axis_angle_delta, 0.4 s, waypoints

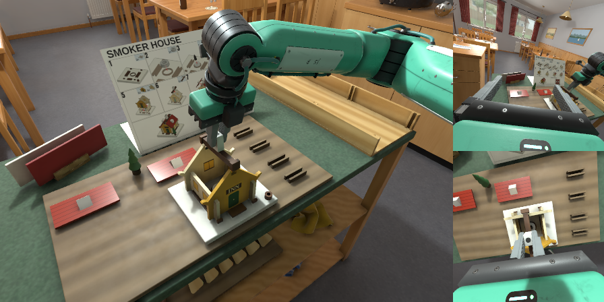R 566 -197 187, 23 -6 -97, -25 -97 0, 15. L 513 219 318, 82 -57 -7, -57 -82 8, 110. Base. Camera 254 121 525, 51 -57 -64, -75 -67 -1

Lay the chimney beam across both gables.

right position: -0.2 0.0 -1.0; rotation: -0.34 -0.94 0.00 1.2; gripper: 0.9
left position: 0.0 0.0 0.0; rotation: 0.60 -0.80 0.07 0.1
base: 0.0 0.0 0.0
